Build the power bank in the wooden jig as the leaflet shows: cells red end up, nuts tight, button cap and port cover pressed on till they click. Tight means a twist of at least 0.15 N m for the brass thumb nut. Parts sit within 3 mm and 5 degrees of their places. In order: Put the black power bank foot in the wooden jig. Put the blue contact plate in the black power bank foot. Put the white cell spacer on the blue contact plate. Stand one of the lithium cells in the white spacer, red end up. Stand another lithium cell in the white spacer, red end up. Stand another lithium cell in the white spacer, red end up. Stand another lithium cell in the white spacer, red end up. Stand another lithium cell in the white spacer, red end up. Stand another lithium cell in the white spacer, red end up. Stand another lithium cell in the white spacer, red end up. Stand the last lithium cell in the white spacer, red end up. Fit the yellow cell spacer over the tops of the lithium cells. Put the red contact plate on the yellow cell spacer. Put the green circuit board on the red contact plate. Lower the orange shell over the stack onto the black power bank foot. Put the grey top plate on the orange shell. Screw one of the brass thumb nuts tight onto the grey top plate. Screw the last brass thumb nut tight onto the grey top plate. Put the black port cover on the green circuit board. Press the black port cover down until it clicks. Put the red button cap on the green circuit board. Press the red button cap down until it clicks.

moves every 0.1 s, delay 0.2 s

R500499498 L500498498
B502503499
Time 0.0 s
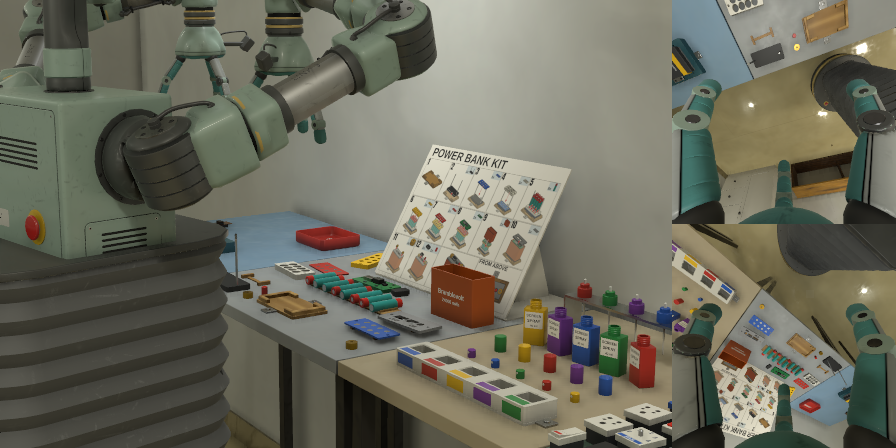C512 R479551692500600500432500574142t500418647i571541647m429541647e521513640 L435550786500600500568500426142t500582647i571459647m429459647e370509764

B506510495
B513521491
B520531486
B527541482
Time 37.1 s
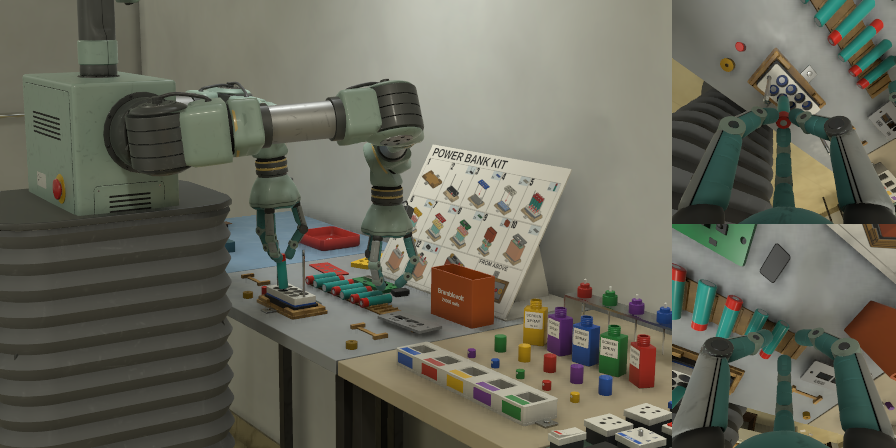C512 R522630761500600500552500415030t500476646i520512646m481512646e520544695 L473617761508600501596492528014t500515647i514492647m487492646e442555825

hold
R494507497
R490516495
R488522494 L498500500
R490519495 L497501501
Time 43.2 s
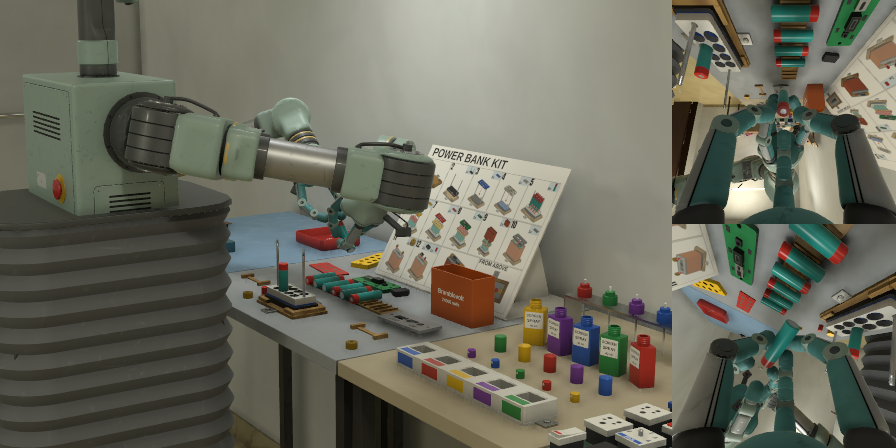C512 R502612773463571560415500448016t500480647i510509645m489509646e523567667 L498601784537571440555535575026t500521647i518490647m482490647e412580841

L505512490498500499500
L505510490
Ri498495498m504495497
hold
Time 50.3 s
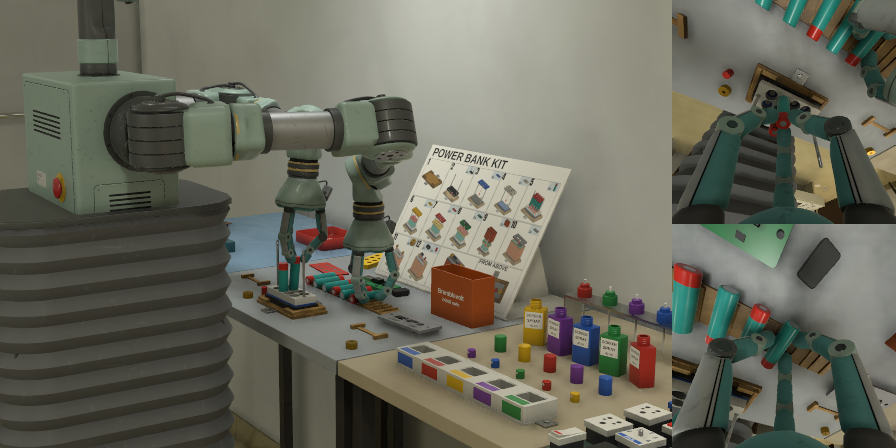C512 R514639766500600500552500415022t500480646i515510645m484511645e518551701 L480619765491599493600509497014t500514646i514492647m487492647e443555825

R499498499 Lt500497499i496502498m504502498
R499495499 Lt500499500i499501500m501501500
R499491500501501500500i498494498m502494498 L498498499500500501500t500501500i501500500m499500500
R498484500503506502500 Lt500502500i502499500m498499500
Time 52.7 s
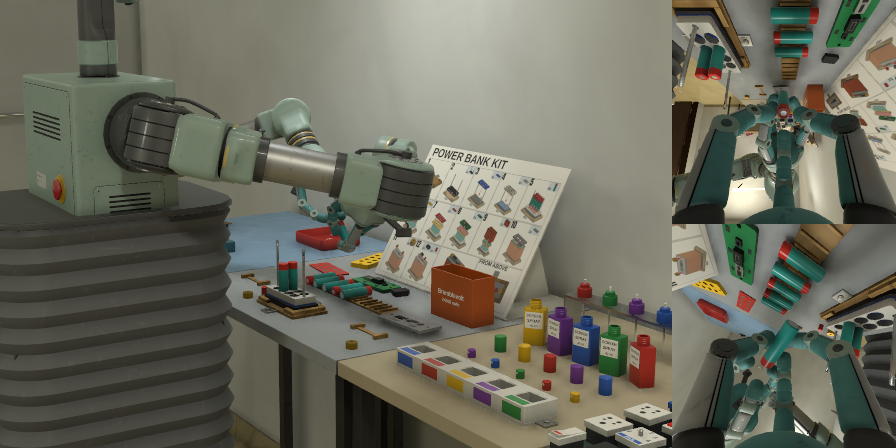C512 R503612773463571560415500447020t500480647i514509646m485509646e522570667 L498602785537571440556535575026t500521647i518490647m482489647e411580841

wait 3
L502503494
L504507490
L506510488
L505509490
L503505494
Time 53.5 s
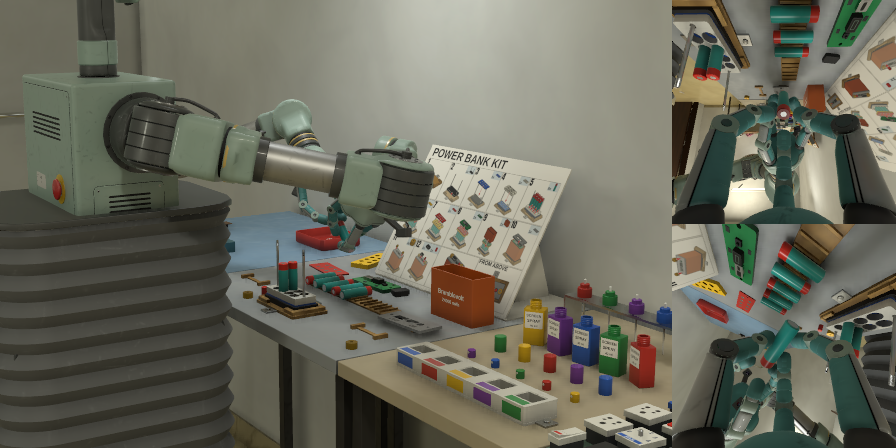C512 R503612773463571560415500447020t500480647i514509646m485509646e522570667 L499604783537571440556535575026t500521647i518490647m482489647e413582840

hold
L499499499
Lt500496500i496502500m504502500
Lt500495500
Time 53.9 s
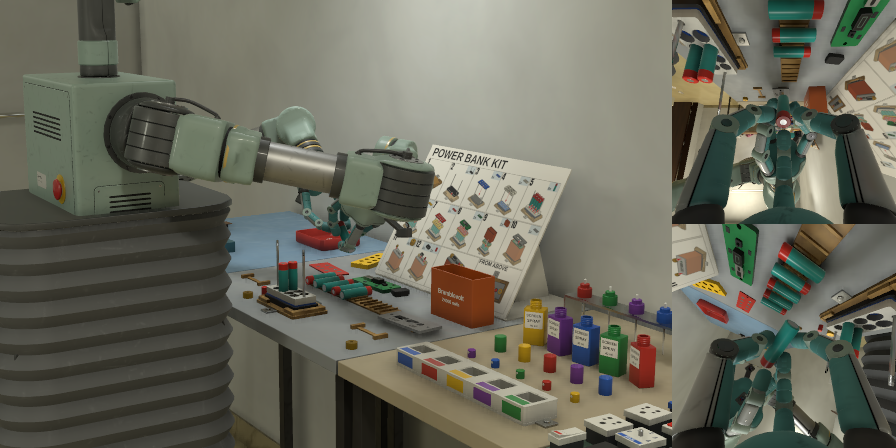C512 R503612773463571560415500447020t500480647i514509646m485509646e522570667 L500606781537571440556535575026t500521647i518490647m482489647e414583839

Lt500495500i495503500m504503500
Lt500495500i495503500m505503500
Lt500495500i495503500m505503500
Lt500500499i500500499m505503500
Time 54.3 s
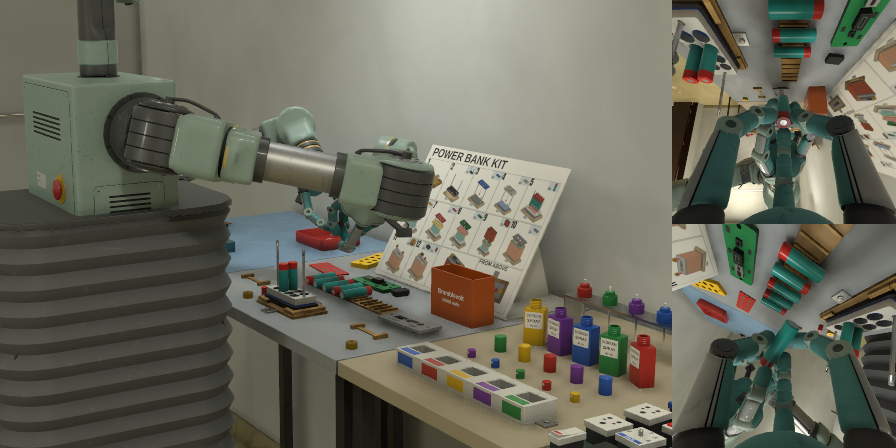C512 R503612773463571560415500447020t500480647i514509646m485509646e522570667 L500606781537571440556535575017t500516647i515492647m485492647e414583839

Lt500497498i495503497m504502497
Lt500494497i492505496m506503496
Lt500495498i493504497m504502497
hold
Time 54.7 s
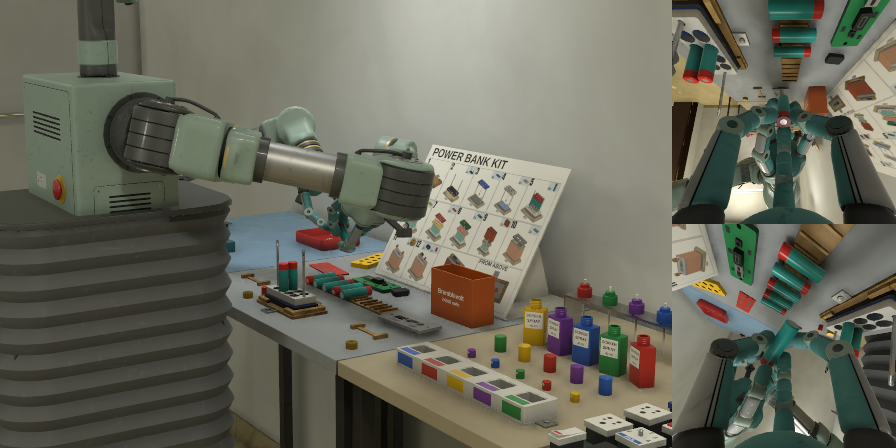C512 R503612773463571560415500447020t500479647i514509646m485509646e522570667 L500606781537571440556535575015t500516647i514492647m488493647e414583839

hold
Rt500505498i500497499m500498499
Rt500501500i499500500m501500500
Rt500498500i501501500m499501500
Rt500497500i503501500m497501500
Rt500496500i504502500m496501500
Ri504502500m496502500
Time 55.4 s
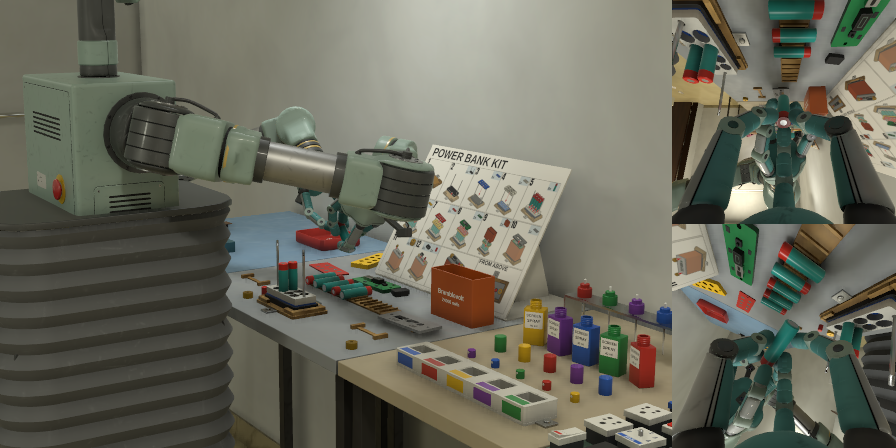C512 R503612773463571560415500447022t500478648i514510646m485510646e522570667 L500606781537571440556535575014t500515647i514492647m487493647e414583839

Rt500498500
Rt500499499i503501500m498501500
hold
Ri501500500
R500495497m498500501
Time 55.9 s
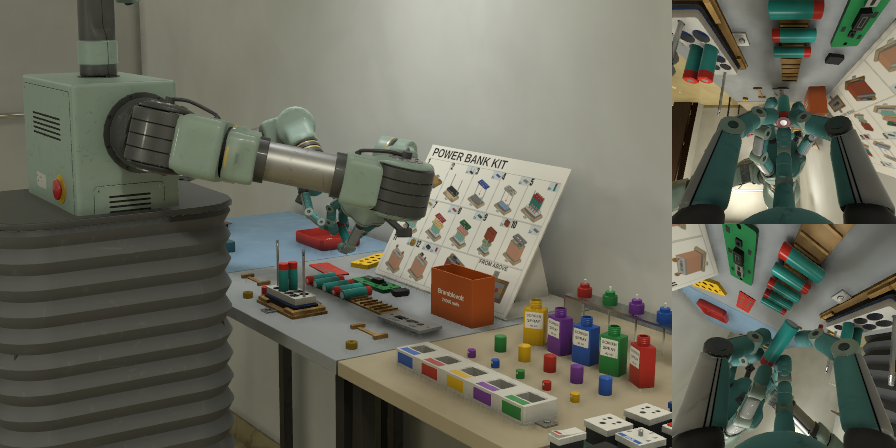C512 R503612773463571560415500447032t500474647i520512646m481512646e522570667 L500606781537571440556535575014t500515647i514492647m487493647e414583839

R503490492
R508482485 L498495498501501500500
R511476479t500501500i501500500 L495489497503502500500
R513474477t500503499i499499499m502499499 L492480489509506499500
R515476477t500506498i494496498m507496497 L489473475518511498500
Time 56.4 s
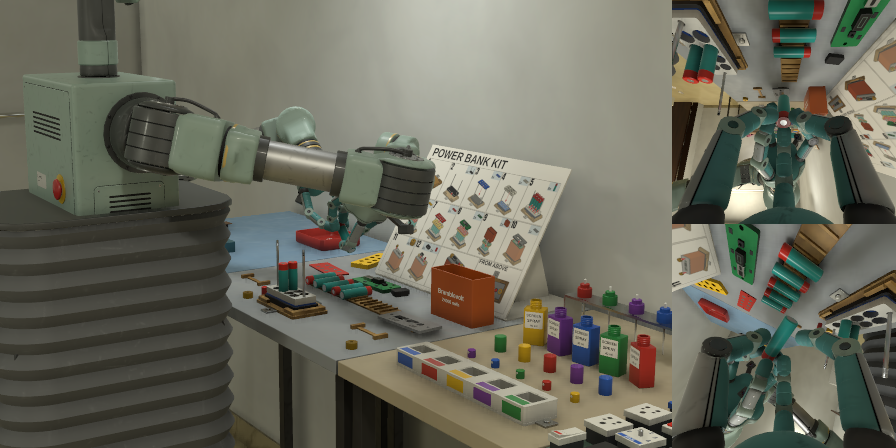C512 R504609771463571560415500447033t500474647i520512646m480512646e522568665 L500606781537571440556535575014t500515647i514492647m487493647e414583839

R513486483500496495500t500502499i499499500m502499499 L488470462525516498500
R510500492499489487500t500504499i496497499m505497499 L486470456528518498500
R505514502498480478500t500498501i503502502m496502502 L482476462526518499500
R501522510496472472500e504484533 L476484474521516500500
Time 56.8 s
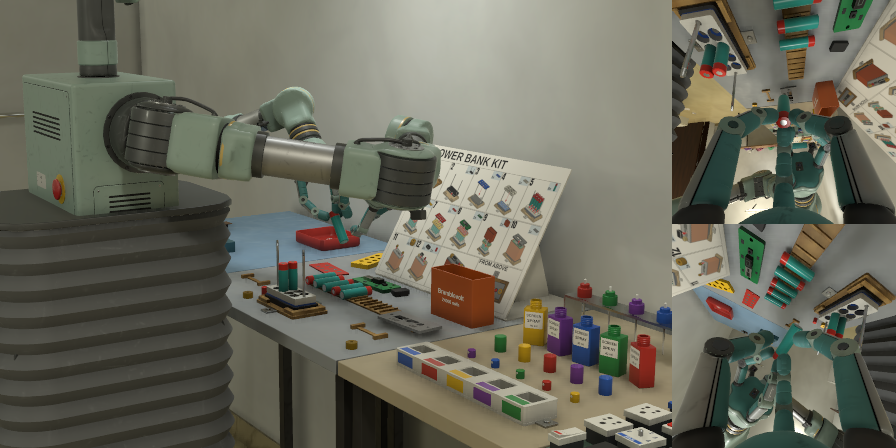C512 R510601763464572559416503446025t500478645i517510645m483510645e523562658 L496597772530582452567517572014t500515647i514492647m487493647e425567837

R499524514495466469500e503481541 L465492487521517502500
R497525515493463468500e502478547 L450496496524521504500
R497524515492461470500 L445500501526523505500
R497526513491459472500 L450506502523521506500i493505496m506503497
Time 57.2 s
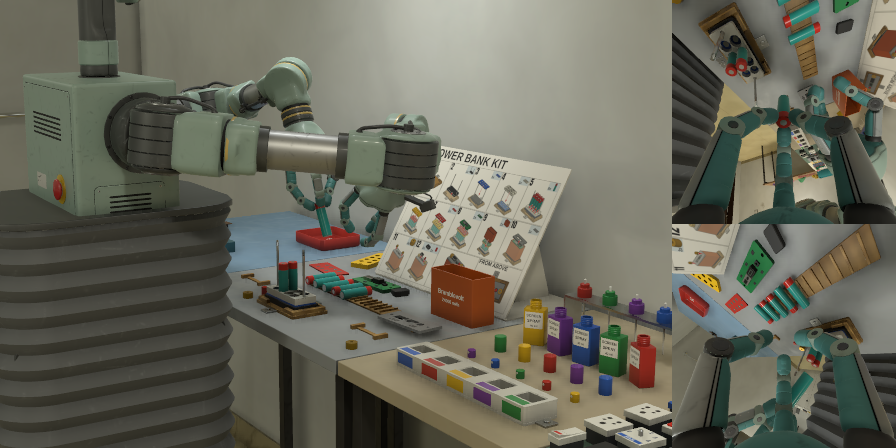C512 R511608765470583547439521424029t500477646i519511647m480511646e524558667 L489592764523592469579501561014t500515647i514492647m487493647e432556834

R499523513489458475500 L465512501518517506500t500495498
R499524513488457477500 L479522500514514505500i492506496m507504496
R499524513487459481500 L489536500509510504500t500496498i494504497m505502497
R498523512487461484500 L495547500
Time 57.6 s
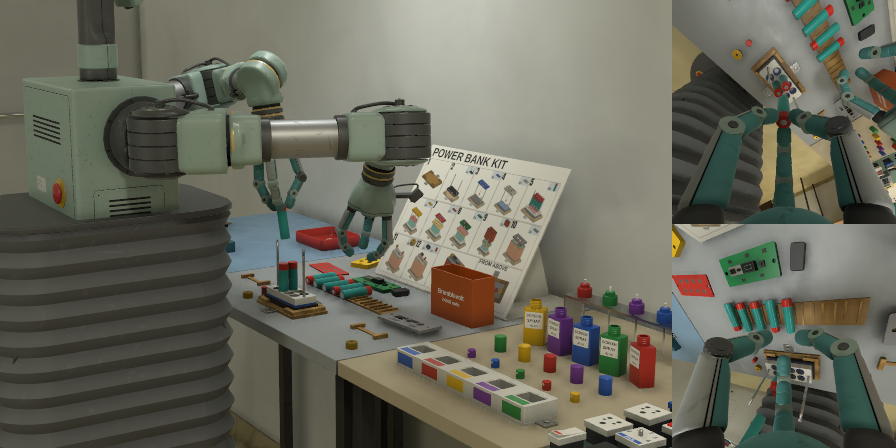C512 R511619770485596523499523403030t500476646i520512647m480511647e522549690 L470595765511599495593491535014t500515647i514492647m487493647e436543831

R498520509489468488500 L499548499m504502498
R498516506491477492500 L501541498
R499511503495487496500 L502526498m505503498
L501513498501500500500
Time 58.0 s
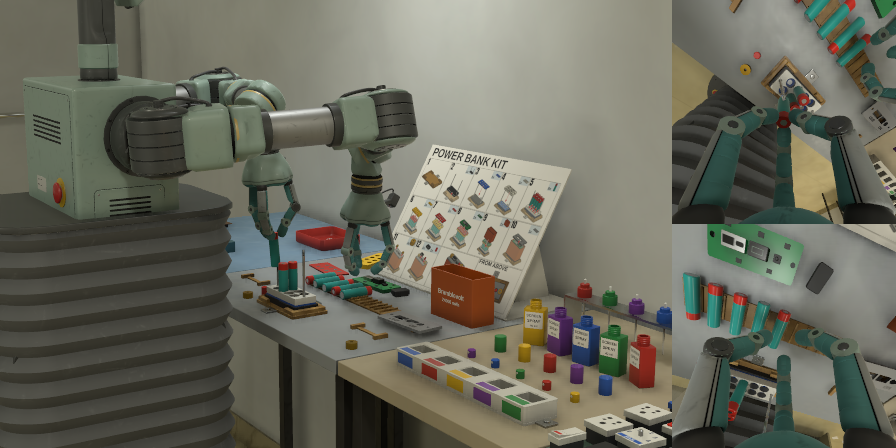C512 R511627773497600505542506409030t500476646i520512647m480511647e517547703 L469609765508600500596492528014t500515646i514492647m487493646e438550830

Lm505502498
hold
hold
hold
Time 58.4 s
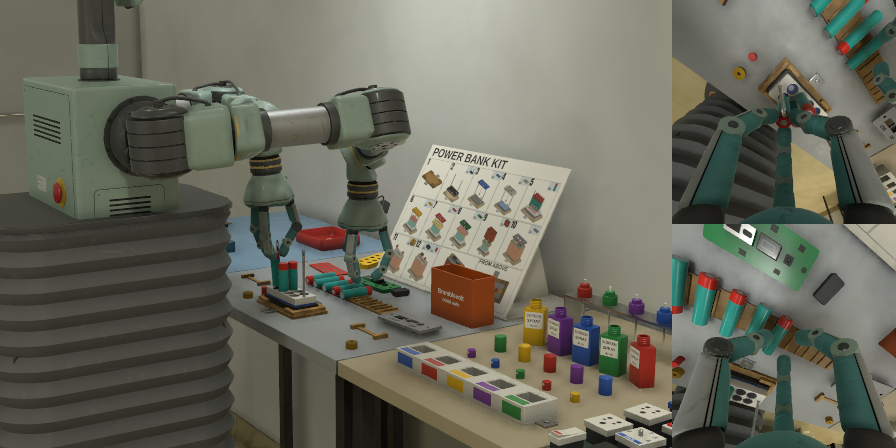C512 R511630774500600501552501415030t500476646i520512647m480511647e516548707 L469617765508600500596492528014t500515646i514492647m487493646e438555829

hold
hold
R499499499
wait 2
R495508497
R491516494
R488522493499500499500 L499499500
R490519493 L499500500
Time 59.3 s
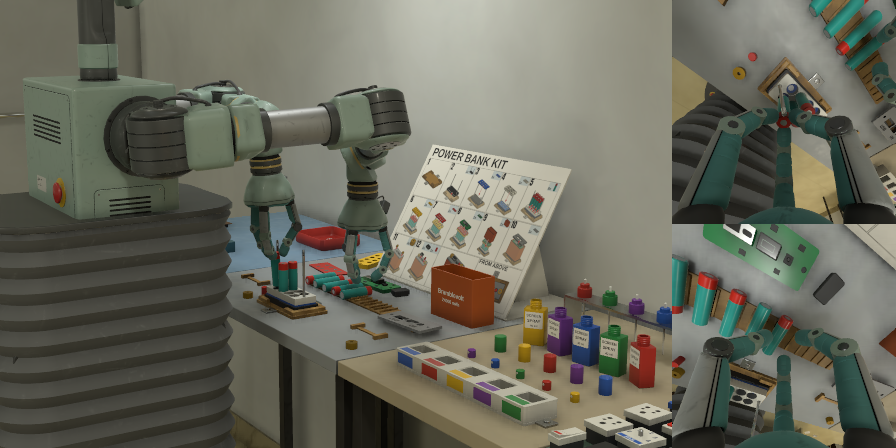C512 R511631774500600501552501414030t500476646i520512647m480511647e516548707 L469617765508600500596492529014t500515646i514492647m487493646e438555829

R493512496 L499500500500500499500
R496505497t500504500i496497500m504498500
Rt500511500i491495500m510495500 L499502499
Rt500502499i496498498m504498498 L500505499
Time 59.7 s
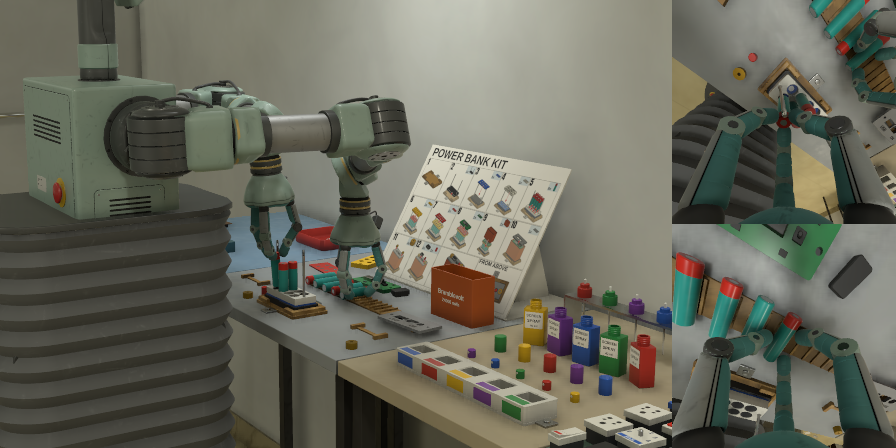C512 R508638772501600500552499414030t500477646i520511647m480511647e516552707 L469617765508600500595492529014t500515646i514492647m487493646e438555829

Rt500503497i494496496m505496496
Rt500503497i497496496m502496496
Rt500509498i495494498m505495499
Rt500509498m503496500
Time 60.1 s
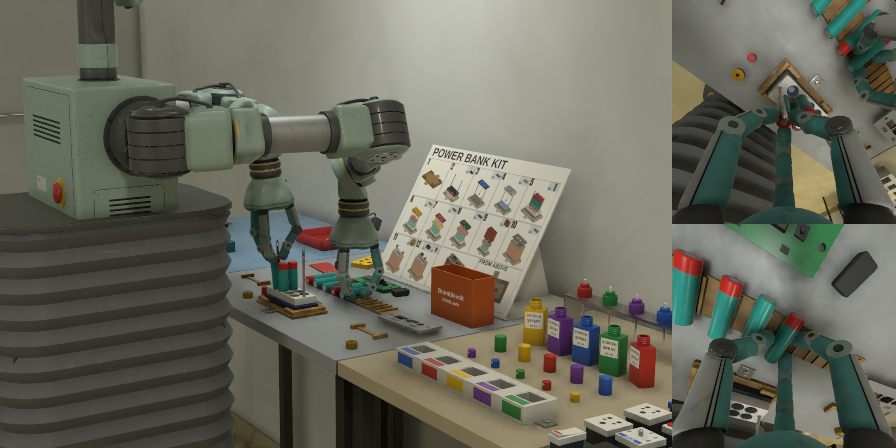C512 R507638772501600500552500414022t500479646i515510646m485510646e516553707 L469618765509600500595491529014t500515646i514492647m487493646e438556829

hold
Rt500507497i497493498m503495498 L499499499
L499503500
L499506500t500497499i495503498m503502499
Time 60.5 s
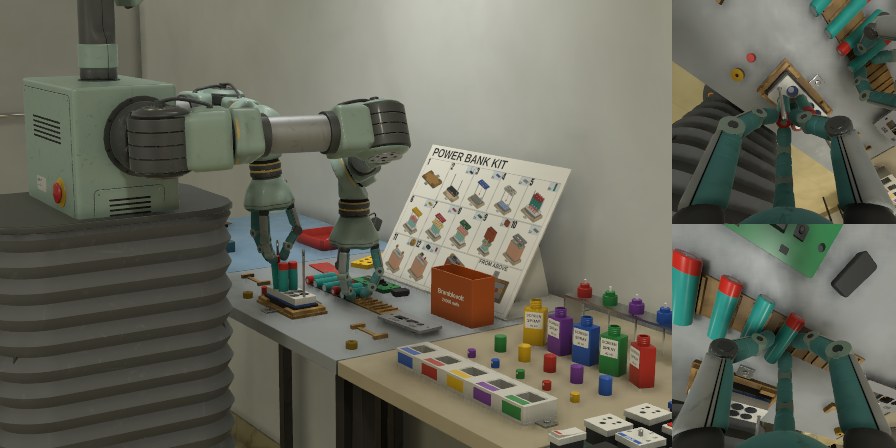C512 R507638772501600500552500414020t500480647i514510646m486510646e516553707 L470618765509600500595491529014t500515646i514492647m487493646e438556829

Lt500499499i498501499m501501499
Rt500508497i498493498m502494498 Lt500501500i501500500m499500500
Lt500502500i502499500m498499500
L499499499t500502500i502499500m498498500
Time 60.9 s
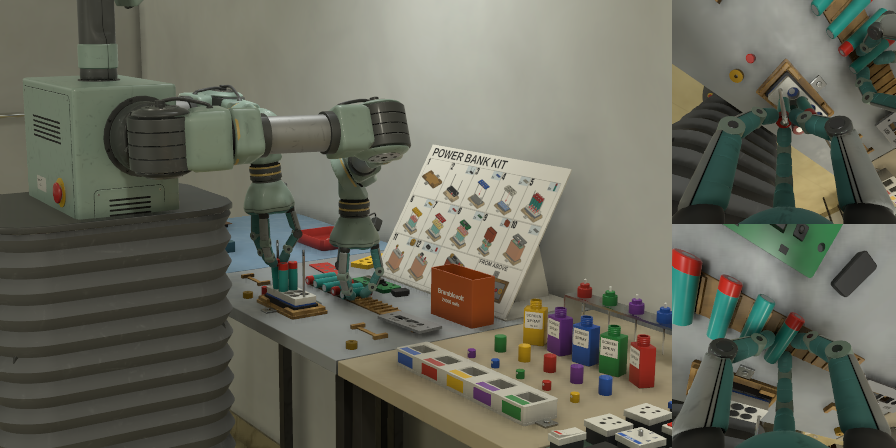C512 R507638772501600500552500414020t500480647i513509646m486509646e516553707 L470620765509600500595491528015t500515647i514492647m487493647e438557829

Lm499499500
Rm501495499 Lm499499500
R499496500
R499491500501498501500 L499498499t500503500i502498500m497498500
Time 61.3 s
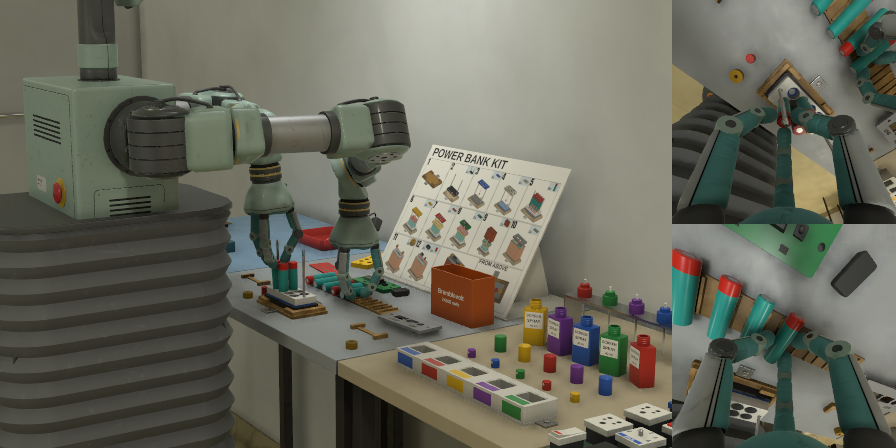C512 R507638772501600500552500414020t500479647i514509646m486509646e516553707 L470620765509600500595491529019t500518647i516491647m485491647e438557829

R499484500503493502500 L499489499
R498479500506487503500 L499478499
R499477499511476504500t500507497i494496497m506496497 L500462500
R499477499517466505500 L502453501498499500500i501500499
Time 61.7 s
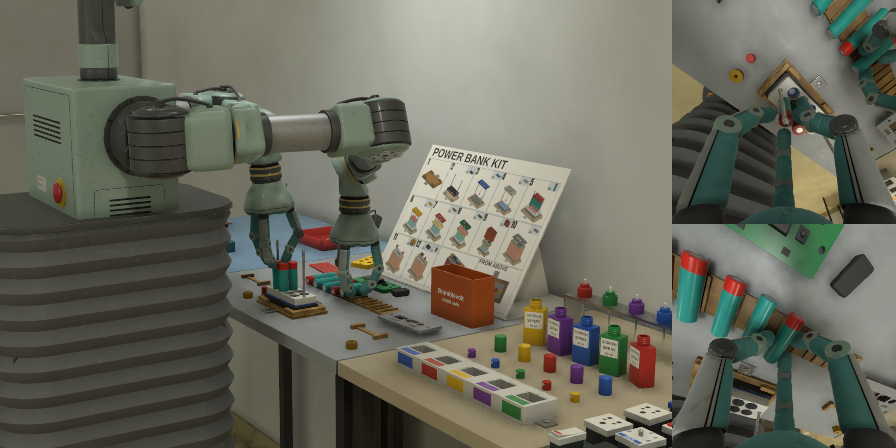C512 R507635772499600502556502417020t500479647i514509646m486509646e517550705 L470619765509600500595491529025t500520647i517490647m482490647e438555829

R499477499521458505500 L510454508489490497500
R499477499524455503500i497495498m503496498 L520462516479480493500
R498477500526455500500 L529477527470472492500
R498477502528456498500 L534489533467470493500
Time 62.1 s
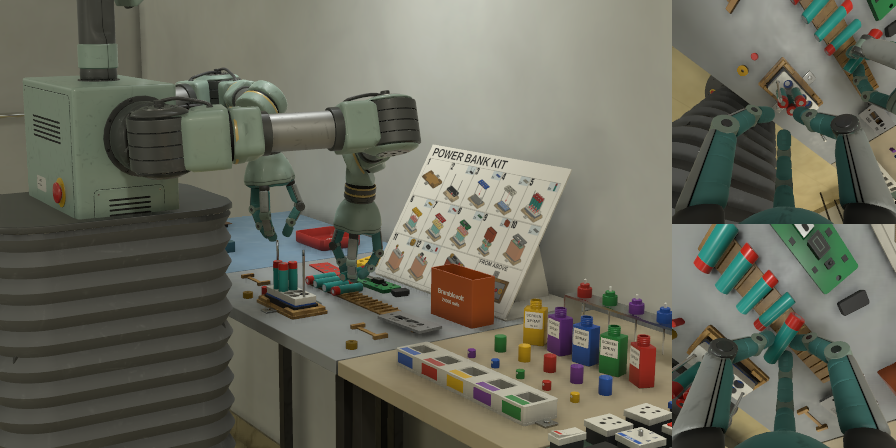C512 R507628773491598517580518442017t500479647i511509645m488509645e520550696 L471605766510599497595491531026t500521647i518489646m482490647e436548831

R497478502530458495500i498494498m501495498 L537498535465471496500
R498478501531460493500 L538501534465472499500
R498479499531464491500 L536501529466476501500
R499480499528468490500 L531502524470480502500
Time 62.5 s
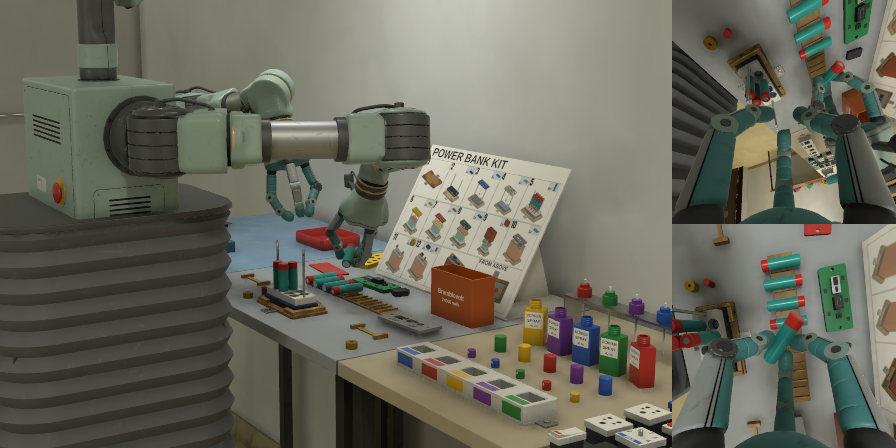C512 R506620774476589540597526500017t500479647i511509645m488509645e523554681 L483599776524591466577503564026t500521647i518489646m482490647e419562842

R499484500523475491500 L524504514478486501500
R499488500517482493500 L517507506487491501500
R498494500510490496500 L509505499494496500500
R499497499505496498500t500508497i499494498m500495499 L504502498
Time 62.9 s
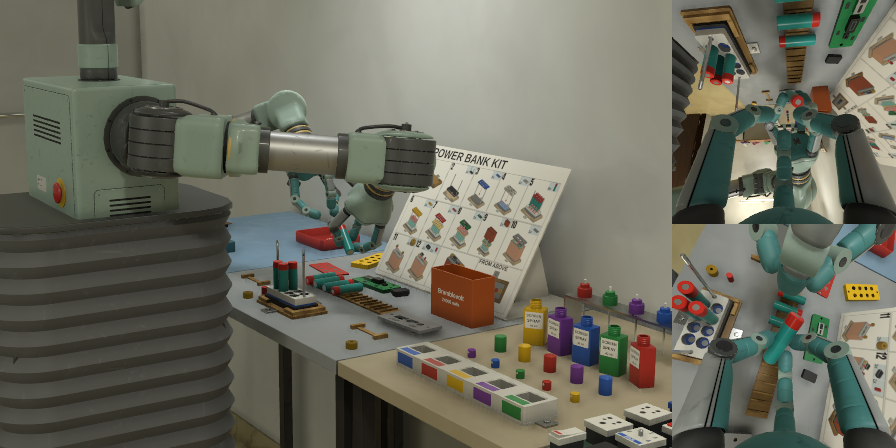C512 R505613775465574558588505547017t500479647i511509645m488509645e524562670 L496600785536572441557533575026t500521647i518489646m482490647e411578842

hold
hold
hold
hold
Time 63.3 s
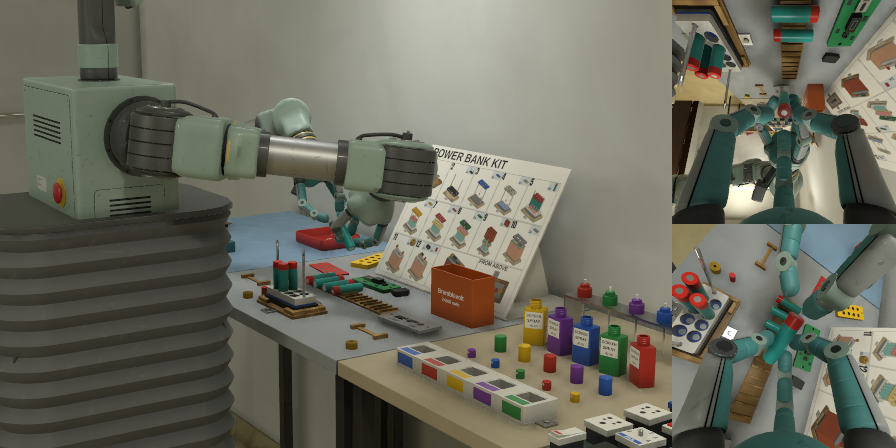C512 R505612775463571560585500552017t500479647i511509645m488508645e523563669 L498602784537570439555536575026t500521647i518489646m482490647e412579842

hold
Ri500494499m500495500
hold
hold
L502503496499500500500
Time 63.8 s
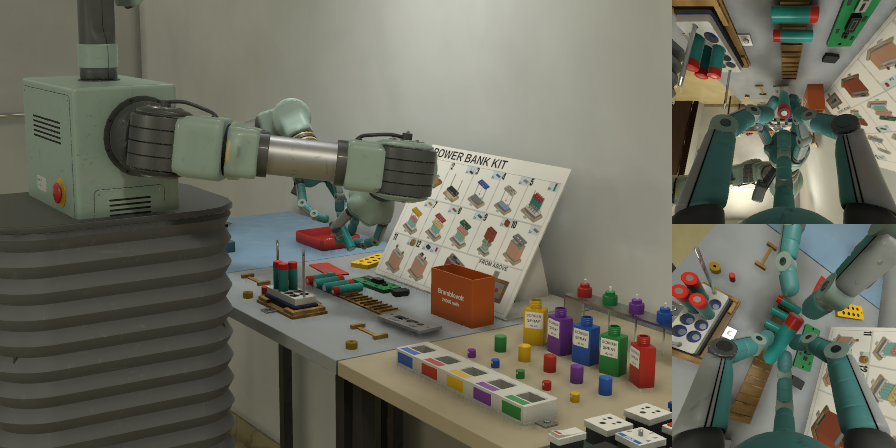C512 R505612775463571560585500552017t500479647i511508645m488508645e523563669 L498602784537570439555536575026t500521647i518489646m482490647e412579842

L504507493498500499500
L505510491
L504508492498500499500
L503505494
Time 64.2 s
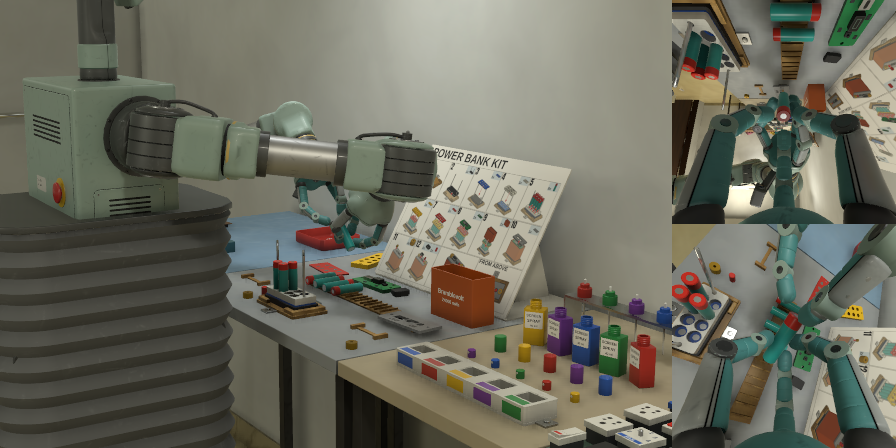C512 R505612775463571560585500552017t500479647i512508645m488508646e523563669 L499603783537569438556537575026t500521647i518489646m482490647e412580841

hold
hold
hold
Lt500495500i496502500m505503500
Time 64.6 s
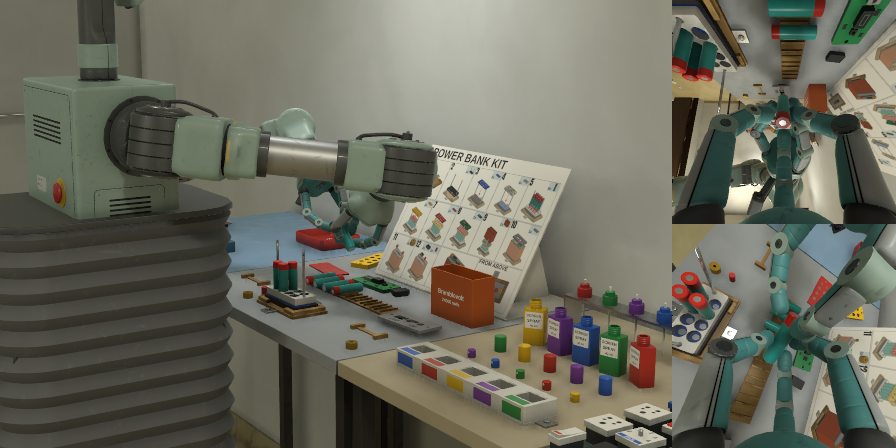C512 R505612775463571560585500552017t500479647i512508645m488508646e523563669 L500606781537568437556537574026t500521647i518489646m482490647e413583840

hold
Lt500495500
Lt500495500i496502500m505503500
Lt500495500i496502500m505503500
Lt500499499i499501499m502501499
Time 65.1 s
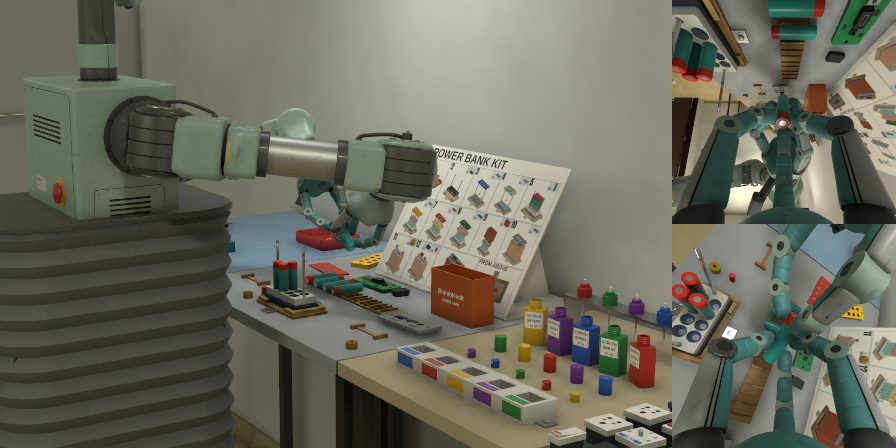C512 R505612775463571560585500552017t500479647i512508645m488508646e523563669 L500606781537568437556537574016t500515647i515491647m486492647e413583840

Lt500497497i495503497m505503496
Lt500495497i493505496m508504495
Lt500496498i495503497m505503497
Lm504502498
hold
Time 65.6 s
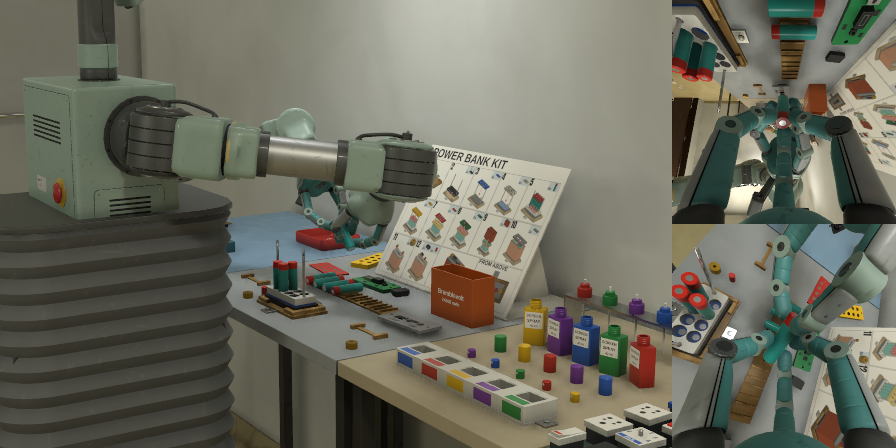C512 R505612775463571560585500552017t500479647i512508645m488508646e523563669 L500606781537568437556537574014t500514646i515492646m488493646e413583840

hold
Rt500505498i500497499m500498499
Rt500499500i500499500m501500500
Rt500498500i501501500m499501500
Rt500497500i503501500m497501500 Li495503498m505503498
Rt500497500i504502500m496502500
Rt500497499i507503500m493503500
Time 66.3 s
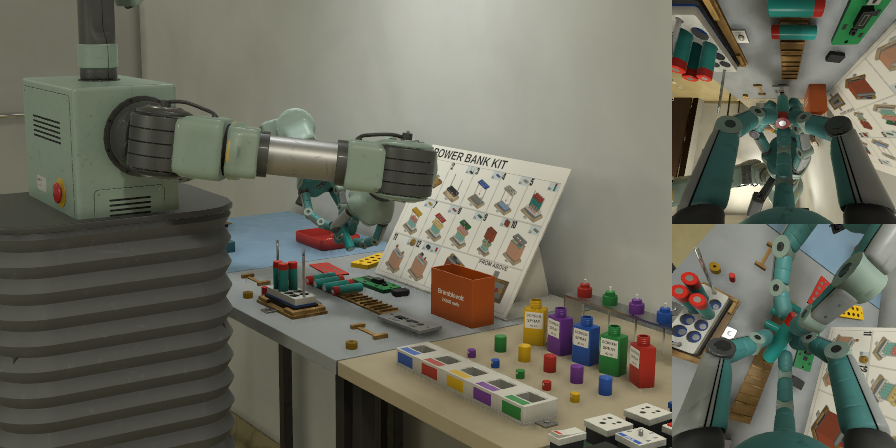C512 R505612775463571560585500552020t500476647i512509646m488509646e523563669 L500606781537568437556537574014t500514646i515491646m488493646e413583840

Rt500499500i507502501m494503501
Rt500501500m495502501 Li494503497m506503497
R500495497i503501501 Lt500496498
R503489492m498500500
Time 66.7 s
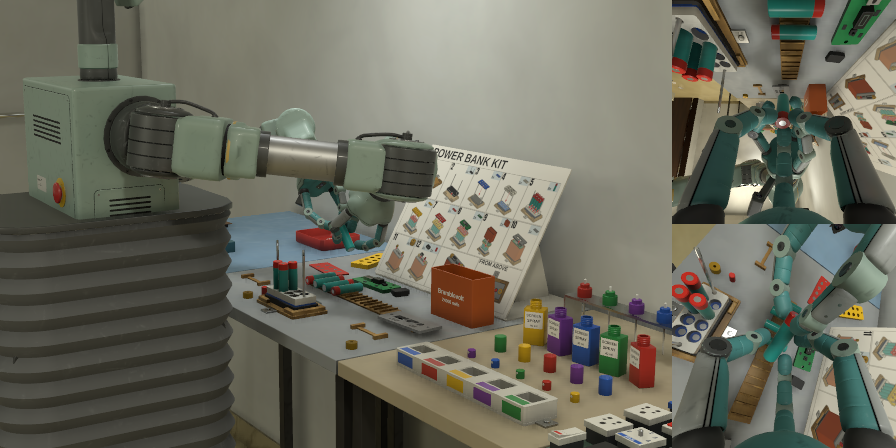C512 R505612775463571560585500552031t500474647i519512646m481512646e523563669 L500606781537568437556537574014t500514646i515492646m488493647e413583840

R507482485 L496495500502502499500
R510476479 L492490501505505499500
R513477473497500498500t500501499m500499500 L486485499512511498500i494504497
R515481467491500495500 L482482493521519497500
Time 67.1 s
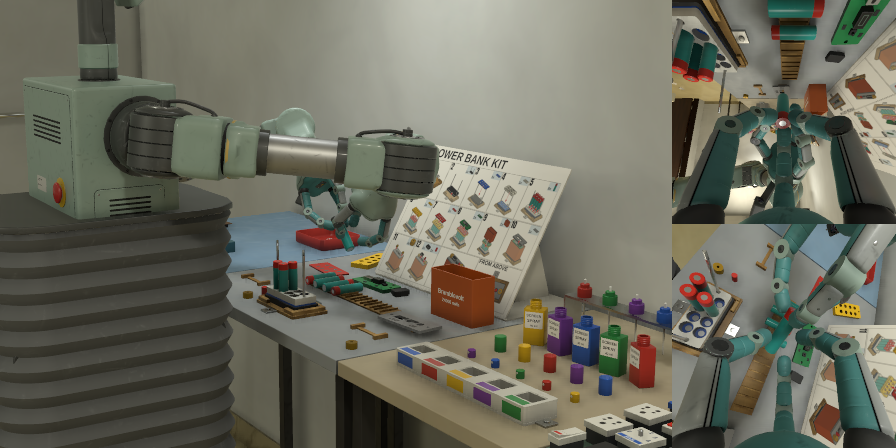C512 R507608772464571560585499552032t500475647i521512647m479512646e524562667 L500605782537569438557536574014t500514646i514491646m488493647e413583840

R518488458484500490500m501500500 L477483486528527497500t500495498m507504496
R522494448477500486500 L474485482532534498500
R524497440473500484500 L471490479532537501500
R526498436470500483500 L470493478530540503500
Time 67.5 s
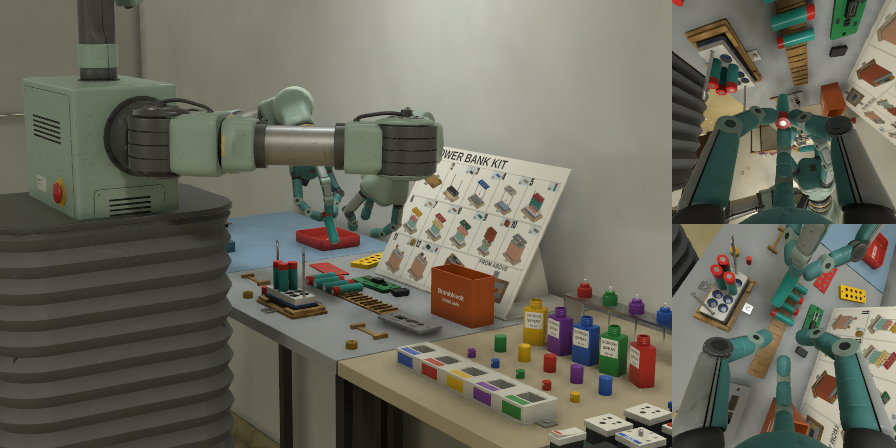C512 R513603759469580551585499552032t500476646i521512647m479512646e524553659 L493600779526582450575516564014t500514646i515492646m488493646e417572842

R524498439471500483500 L470500479528541506500
R522499445473500484500 L473508481526542508500
R518499455478500486500 L479522485521535509500
R514500465482500489500 L486536490513524507500
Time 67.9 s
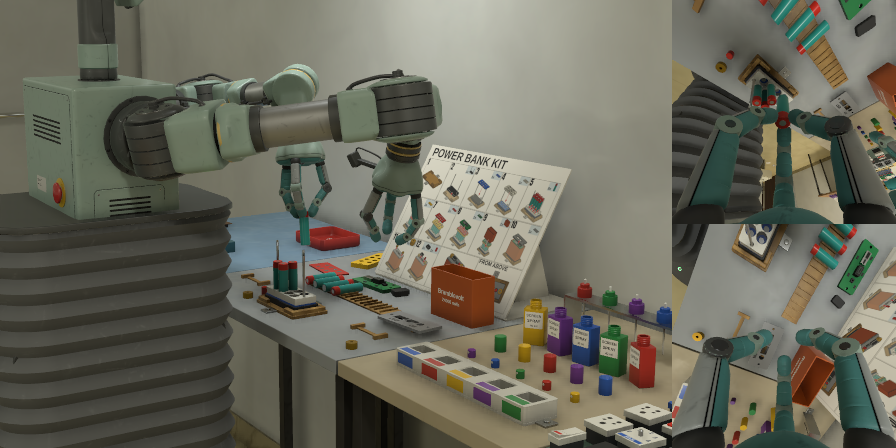C512 R523603737488597521585500552031t500476646i521512647m480512646e522539655 L482599773503597476597502524014t500514646i515492646m488493646e429553837

R509499478488500493500 L492542494506511504500
R503499490 L496538497
L497525498
R498499500 L498512498
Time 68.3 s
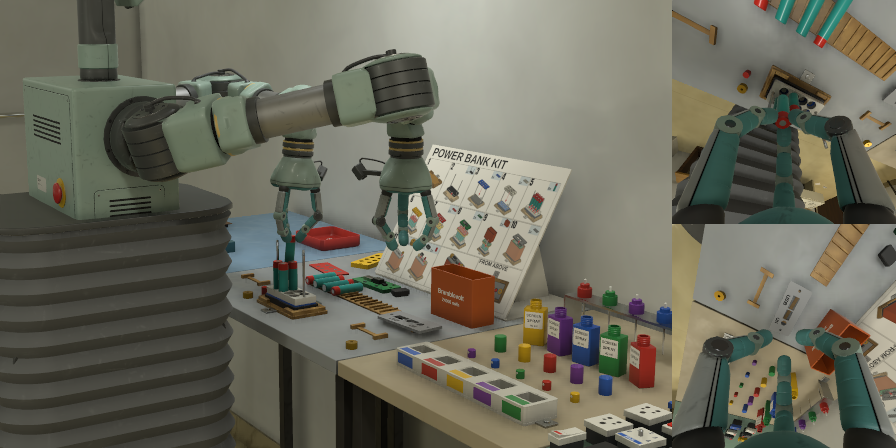C512 R529603724500600501585500552031t500476646i521512647m480512646e520531655 L477612769491599493600509497014t500514646i515492646m488493646e438549829

hold
L499499499
hold
hold
